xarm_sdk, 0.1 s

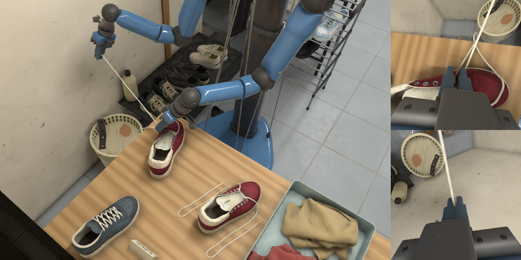R 406 -573 988, 34 -25 -91, 92 -12 37, 5. L 526 -144 897, 32 -46 -83, -93 1 -37, 13. Base. Camera 1162 424 2039, -50 -31 -81, -55 84 2
right.set_servo_cartesian([406.1, -573.0, 988.0, 157.7, 11.1, 78.2])
right.set_gripper_position(43)
left.set_servo_cartesian([526.1, -143.8, 897.1, -156.0, -25.0, -101.3])
left.set_gripper_position(114)
base.move(0.0, 0.0, 0.0)

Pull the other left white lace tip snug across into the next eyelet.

right.set_servo_cartesian([406.0, -573.2, 988.1, 157.8, 11.1, 78.3])
right.set_gripper_position(0)
left.set_servo_cartesian([526.7, -144.5, 894.4, -156.1, -24.9, -101.2])
base.move(0.0, 0.1, 0.0)
